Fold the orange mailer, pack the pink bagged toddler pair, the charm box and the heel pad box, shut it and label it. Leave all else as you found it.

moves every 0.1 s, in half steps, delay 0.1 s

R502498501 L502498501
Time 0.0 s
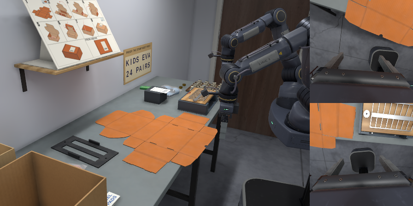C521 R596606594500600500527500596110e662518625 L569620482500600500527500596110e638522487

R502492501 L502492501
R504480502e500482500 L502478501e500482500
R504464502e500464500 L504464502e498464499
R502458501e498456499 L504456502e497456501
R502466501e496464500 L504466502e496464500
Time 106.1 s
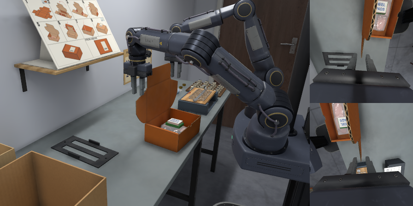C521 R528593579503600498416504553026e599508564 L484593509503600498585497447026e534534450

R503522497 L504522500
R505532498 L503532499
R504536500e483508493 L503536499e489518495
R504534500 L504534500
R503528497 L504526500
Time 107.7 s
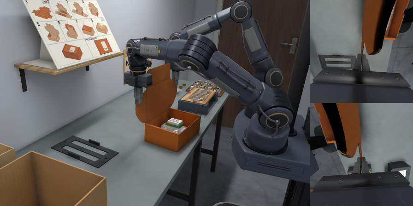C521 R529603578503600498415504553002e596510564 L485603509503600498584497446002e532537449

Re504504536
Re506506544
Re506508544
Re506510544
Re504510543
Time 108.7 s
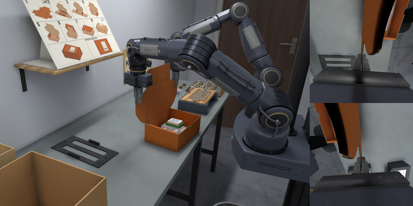C521 R529603578503600498416504553002e599514583 L485603508503600498584497446002e532537449

Re501520539
R506500496497510501500 L505498498500490500500
R512500492499522502500 L511498494500476500500
R515498489500532500500e509494499 L518500492500468500500
R517498485500536500500 L521500491499464502500
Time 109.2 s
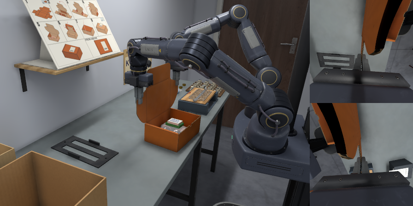C521 R530603577503600499422503563002e601516589 L486603508502600498590497456002e534535448

R515500485499536502500 L520498493499464502500
R515500485499538502500 L522498494499462502500
R514500482499538502500 L524498495499462502500
R512500481501538503500 L523500497501462503500
R512500481501538503500 L522500498501462503500
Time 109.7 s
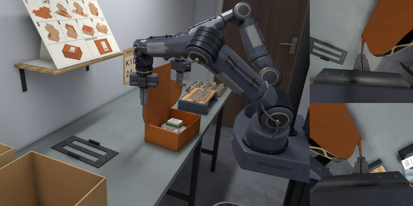C521 R534603573501600499448501586002e604513586 L491603506501600499599499490002e538529445

R510500480501536503500 L522498498501464503500e511490494
R510500480500536504500 L523500501501464503500
R511502479500538504500 L523500501503464503500
R509502478502538505500 L525500502503464503500
R507502479502536505500 L524500504503464503500
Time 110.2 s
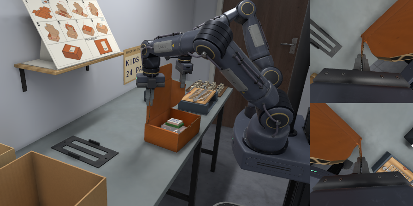C521 R536604568499600501478499597002e606511583 L497604506498600501598502521002e542526443

R507502479500536506500 L524500505504464502500
R507504479501536507500 L524502505505464504500
R505504478501536507500 L524502505505464504500
R505504478501536507500 L523502507506464502500
R503504477501536509500 L523502507506464502500
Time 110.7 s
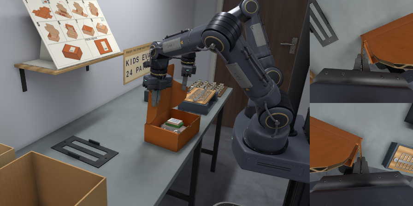C521 R538604563494600504512497599002e608508579 L503604507493600504584503553002e547521443

R502504479501536509500 L523502507507464503500
R502504479501536509500 L522504509507464503500
R502506479500536511500 L520504510509464504500
R504510480503530514500 L521508507511468509500
R508514480507526520500 L523512501514474514500
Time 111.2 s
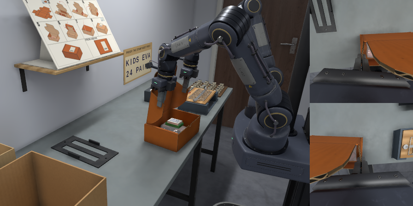C521 R538606556487599508548499588002e609506573 L508606509486599508559501581002e554515443

R517520481511516526500 L525518493518484520500
R522526483516508530500 L525524487519494527500
R526530485520502530500 L524528484518498529500
R525532487520502530500 L521530485518498529500
R519526491515502526500 L517524490516498524500
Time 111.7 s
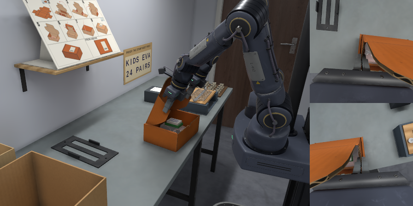C521 R542612552465591522556501583002e612503565 L514612507465591521551499586002e563510440

R513522495511502520500 L516520493512500518500
R510520496510502517500 L513518495509500515500e492502503
R510518496510502517500 L511518494509500515500e476512490
R510520496512502518500 L511524494511500515500e456526480
R510526497515502521500 L511528494514500519500e436544472
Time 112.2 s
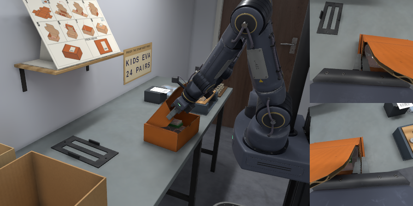C521 R546618550448579533555502583002e607504548 L518618505447579533552499586002e562511440

R508528497514502523500 L510528496515498521500e422562468
R508528497513502525500 L508528497515500521500e419570475
R508522497511502522500e447538439 L508522497512500518500e433564485
R504504500501502507500 L504504500503500503500e484514496
R498486504493502491500 L499488502492500488500
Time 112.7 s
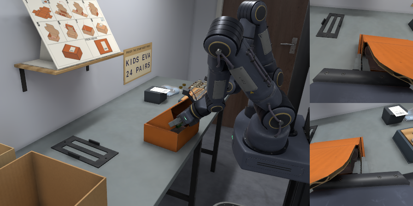C521 R548625548435564541555502584002e597510533 L519625504434563541552498586002e545525435

R494472508487502479500 L496474505486500477500
R494468508486502477500 L493470506485498474500
R492470508486502481500 L493470506488498478500
R493476506489502485522 L495474507492498482522
R497484503493502491500 L498484506496498490500
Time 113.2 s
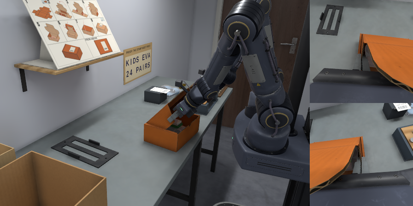C521 R546619550448579533555502583002e609503551 L518618505448579532551499586002e563510440

hold
L503496499502500501500
hold
hold
hold
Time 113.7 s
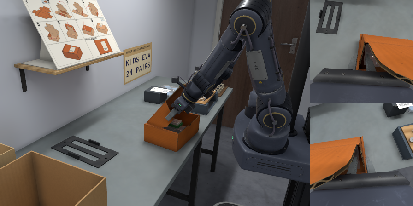C521 R545617550451581532556502583024e609503552 L517617505450581531551498586024e564510440

hold
hold
R511484494 L509486495
R521468491 L516472487
R538456496497498501500 L521456470498502499500
R553450509 L519450454498504499500
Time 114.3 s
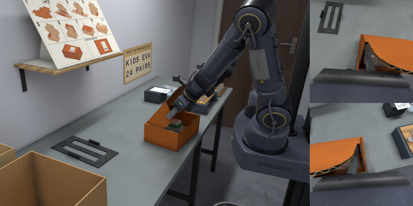C521 R548613549450581532556502583024e617501557 L519613503451581531551498586024e573506436

R553464528496500500500 L502466449498508499500
R544486546494502500500 L483488447499510497500
R536500554493502497540 L470500447497512497540
R529498546491508496540 L471504454494516498540e499508476
R519490534487518495540 L478508469495524496540
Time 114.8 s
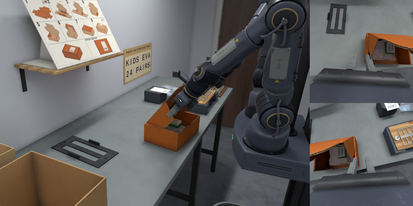C521 R560607559451583527557506582024e635501573 L516608489455583534558499581024e583506429

R511486526483524493540 L481510479495528496540
R505484519482528492540 L482512486493534495540
R502484516482532491540 L486514492492536494540
R498482510482532491540 L488514497492536494539
R497480507482532491540 L489514500492536494500
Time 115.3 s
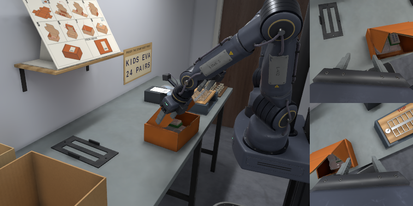C521 R562604564462589524574513566068e640502576 L511611485468586539577499564075e576510423

R495482507482534491527 L492514503492536494500
R494484504482534491500 L492514503493536495500
R491484501482534491500 L493514506493538495500
R490484498483534493500 L495516507493538495500
R489484495485534494500 L496514509495536496500
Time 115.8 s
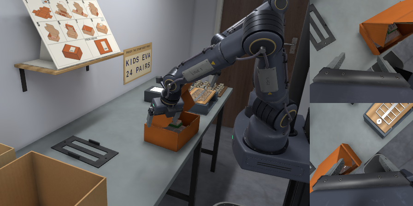C521 R560599565477596518591515538110e637502575 L508615486487590541594498534100e564519417

R490486494486534492500 L497512512495536496500e456538491
R487488490486534492500 L498512514494536498500e455538494
R484490487487536495500 L499514519496536498500e457538500
R483492484489534495500 L502514520498536499500
R482492482490536494500 L505512526500538500500
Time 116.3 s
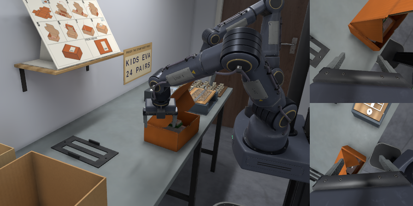C521 R556596563488599510599512504110e631501572 L507619489504592538600496500100e552529415

R479494478492536494500 L505512530501536503500
R476496473493536495500 L508512534503536503500
R475496470493536495500 L510510534503536503500
R471496464492538494500 L509512536503536503500
R463498452492536494500 L510518534504534502500
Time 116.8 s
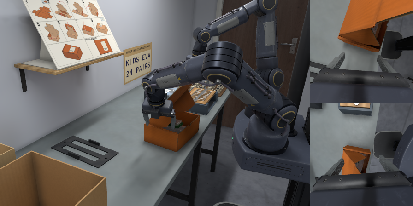C521 R549594557496600505595505469110e621502567 L508623497516592536594498465100e542538418

R455498441493534497500 L511524531504530502500
R449500425496522498500e442510446 L509528521504518502500
R448500420498510499500 L506528511
R460500438 L505516504
R477500462
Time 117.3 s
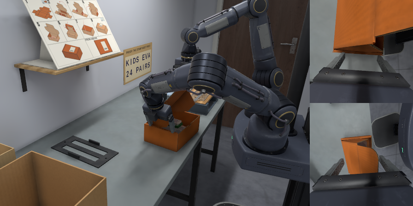C521 R536594539500600501585500447110e606504555 L510630504522591535584500446100e535545422

R490500483
hold
hold
R504498502
hold
hold
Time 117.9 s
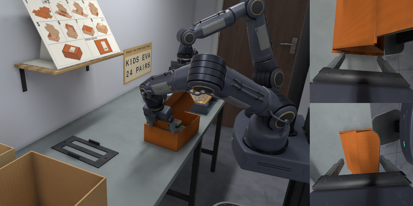C521 R533595534500600500585500447110e603505552 L510630504522591535584500447100e535545422

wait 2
R498506504 L500504504
R498514506 L500510506
R494528508 L501514507
R491534511 L502514505
R492530510 L502516505
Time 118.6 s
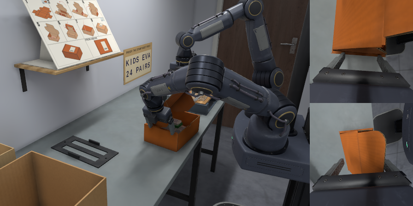C521 R531600536500600500585500447110e599507551 L510632505522591535585500447100e534547423

R495522507501498503500 L502520505
R498522506505498509500 L502520505497498501500
R498528504510500517500
R495528507515500526500
R490528509519500532500
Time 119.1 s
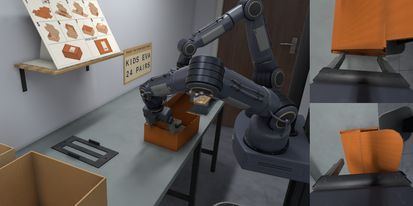C521 R530606536491599505585510448110e599507549 L510632505522591535585500447100e533547424

R487526512520502534500
R484524513521502533500
R479524515521502533500
R477524514522502535500e518520388
R476520516522502535500e523536360
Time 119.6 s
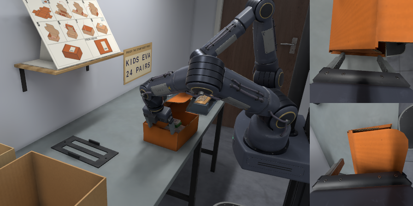C521 R527612538463590523577543453110e605506536 L510632506521591536585501447100e533547424

R474516515522502535500e523556349
R471510518520502534500e521576353
R469504518520500534500e522592358
R471498518519500532500e519596380
R478496517517502527500
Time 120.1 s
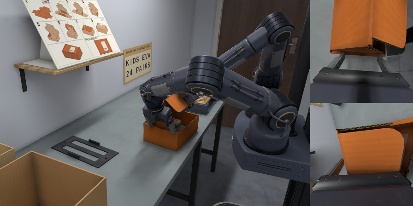C521 R520615542438569538559572464110e610521500 L510632506521591536585501447100e533547424

R496490505507502509500
R516488492496500490500
R530484484488500478500
R538482481484500472500e516424578
R539476479482500471500
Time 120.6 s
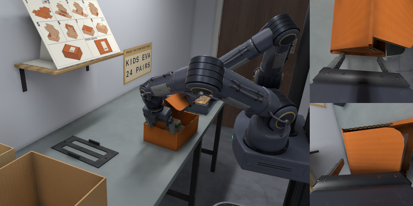C521 R523612541441571538561570463110e614523497 L510632506521591536585501447100e533547424

R538472477482500471500
R537464478482500471500
R539456479482500471500
R536444480482500471500
R531434482482500471500
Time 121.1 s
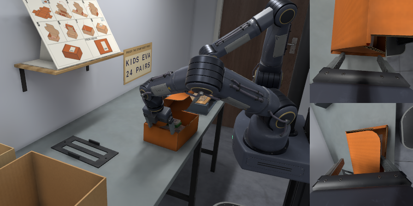C521 R533602534463590523577544453110e619507519 L510632506521591536585501447100e534547424

R516426492485502474500
R503424499488502478466
R490444509492500484500
R484472513495500491500
R490492509497500497500
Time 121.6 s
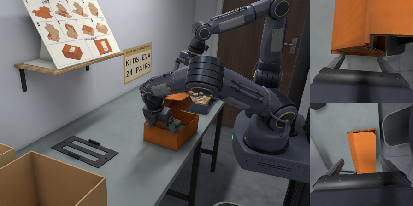C521 R534585534482598512583521448101e619502533 L510632506521591536585501447100e534547424

hold
R501500503
hold
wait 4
R499502502
hold
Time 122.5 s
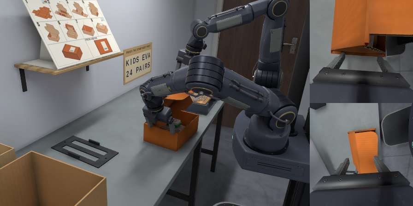C521 R534585534482598512583521448076e618502534 L510632506521591536585501447100e534547424

R499500502
hold
hold
R494514508500498500500
R488530514
R491548511500498500500
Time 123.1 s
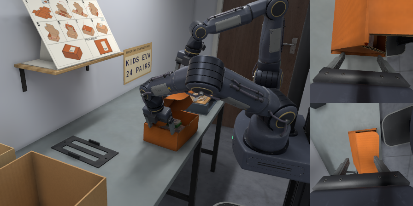C521 R533587535482598512583521449076e617503533 L510632506521591536585501447100e533547424

R498556506
R502560501
R502562501
R501564503
R498562504
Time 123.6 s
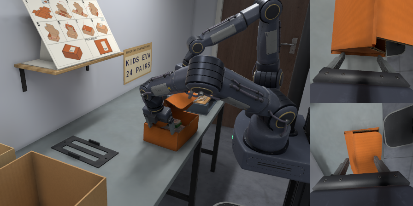C521 R532603536483598511584521450076e610505531 L510632506521591536585501447100e534547424

R498562504
R498558504
R501552503
R506546500
R510540497
